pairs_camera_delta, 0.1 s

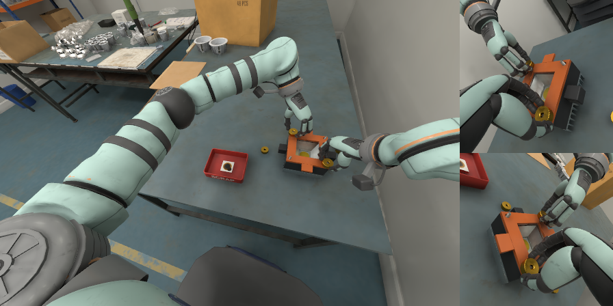R 261 25 406, 11 56 82, -26 -78 57, 23, tips 12 22 104, 19 58 105, 3 57 105. L 198 -70 476, 11 55 83, -63 -61 49, 23, tips 13 -21 105, 18 -57 105, 3 -56 105. Base. Camera 464, -11 -55 -83

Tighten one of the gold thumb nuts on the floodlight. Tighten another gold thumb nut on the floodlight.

R: position x=+1 y=-2 z=-3 rotation rx=-2.6 ry=-13.3 rz=-19.8 grip=+3 thumb thumb_x=+0 thumb_y=-2 thumb_z=+0 index index_x=+0 index_y=+2 index_z=+0 middle middle_x=+0 middle_y=+3 middle_z=+0 | L: position x=+0 y=-2 z=-3 rotation rx=-2.5 ry=-12.8 rz=-18.9 grip=+3 thumb thumb_x=+0 thumb_y=+0 thumb_z=-1 index index_x=+0 index_y=-2 index_z=+0 middle middle_x=+0 middle_y=-2 middle_z=+0 | base forward=+0 left=+0 turn_left=+0.0
